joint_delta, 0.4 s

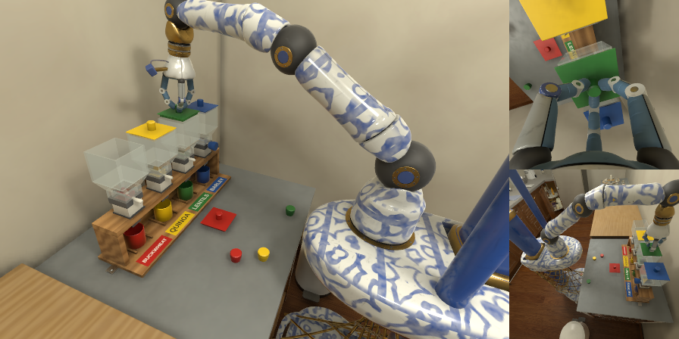R joints 2 49 -16 39 12 86 34, 682 -87 355, 12 -2 -99, 68 -72 10, 15, tips 0 -15 145, 13 8 144, -14 8 145. Torso joints 577. Base. Camera 209 567 609, 27 -82 -51, -93 -35 7

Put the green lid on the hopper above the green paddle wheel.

R498504500511499491502504t500525483i469482475m531480473 B500500500
